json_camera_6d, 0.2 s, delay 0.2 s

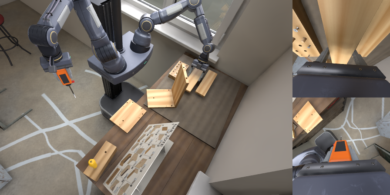R -384 -98 749, -10 53 84, -92 27 -28, 42. L 362 -154 1198, -28 81 51, 81 49 -32, 74. Base. Camera 970, 9 -53 -84
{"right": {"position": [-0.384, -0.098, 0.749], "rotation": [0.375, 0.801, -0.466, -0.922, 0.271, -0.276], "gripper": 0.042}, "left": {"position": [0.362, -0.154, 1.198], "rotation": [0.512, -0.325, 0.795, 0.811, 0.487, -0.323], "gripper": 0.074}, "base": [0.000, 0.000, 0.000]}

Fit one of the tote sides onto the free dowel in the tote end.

{"right": {"position": [-0.384, -0.098, 0.748], "rotation": [0.375, 0.801, -0.466, -0.922, 0.271, -0.276], "gripper": 0.032}, "left": {"position": [0.387, -0.192, 1.170], "rotation": [0.809, -0.331, 0.486, 0.588, 0.433, -0.683], "gripper": 0.064}, "base": [0.000, 0.000, 0.000]}
